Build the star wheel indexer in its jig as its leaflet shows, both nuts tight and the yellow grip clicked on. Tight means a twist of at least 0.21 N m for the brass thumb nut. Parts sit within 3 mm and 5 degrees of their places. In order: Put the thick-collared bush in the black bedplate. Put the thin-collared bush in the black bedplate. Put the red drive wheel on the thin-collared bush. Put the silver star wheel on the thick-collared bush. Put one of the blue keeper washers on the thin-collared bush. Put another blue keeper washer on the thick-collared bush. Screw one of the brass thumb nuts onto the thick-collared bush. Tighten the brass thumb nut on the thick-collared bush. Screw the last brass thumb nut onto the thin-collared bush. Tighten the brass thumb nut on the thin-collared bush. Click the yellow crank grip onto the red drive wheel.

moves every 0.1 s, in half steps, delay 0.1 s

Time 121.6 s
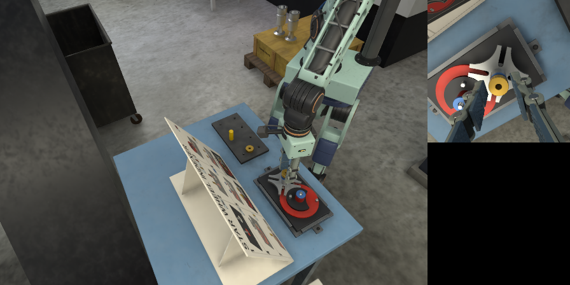C547 R543665369500600500473500596037e586540422

R500500500500384500500
R500500500500384500500
R498500500500382500500
R498500500500382500500
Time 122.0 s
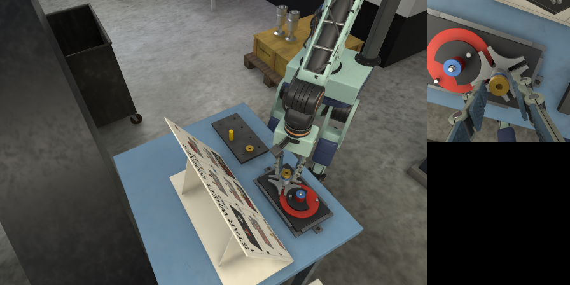C547 R542665369500600500404500529037e578538426

R500500500502382500500
R500500500502384500500
R500500500500382500500
R500500500500384498500
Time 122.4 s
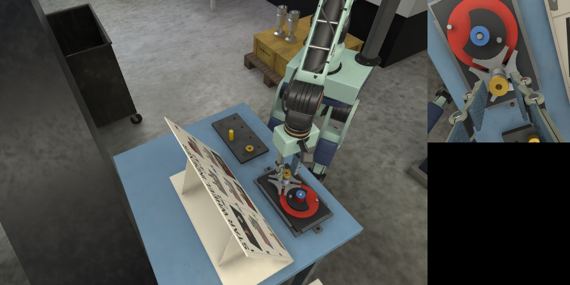C547 R542665369500600501417500444037e571537429

R500500500500384500500e478500511
R500500500500382500500
R500500500500382500500
R498500500500382500500
